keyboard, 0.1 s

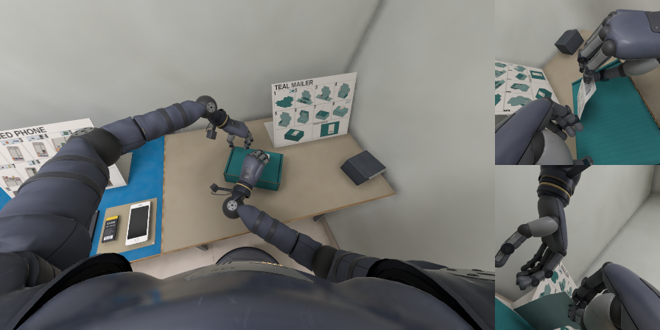R 46 533 378, 48 47 74, 10 -87 49, 0, tips 15 42 124, 21 53 125, 4 53 125, -13 48 121, -27 51 109. L -33 556 449, -1 100 -1, -100 -1 -6, 37, tips 15 -21 124, 21 -72 126, 4 -72 126, -12 -73 122, -27 -75 109. Base. Head 1 57. Camera 1508, 0 84 54, 100 0 0

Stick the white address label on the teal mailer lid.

R> a1 f7 s4 middle 0 -1 -1 L> d17 f2 s4 x1
